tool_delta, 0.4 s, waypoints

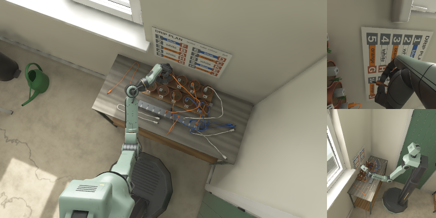R 46 1275 531, 91 42 2, 21 -49 85, 0, tips 22 41 128, 26 66 130, 8 54 76, -13 52 68. Base. Camera 1519, 0 97 24, 100 0 0

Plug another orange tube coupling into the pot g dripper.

R557500503498495468499t501508496i501492495m500500500r500499500 B500500500
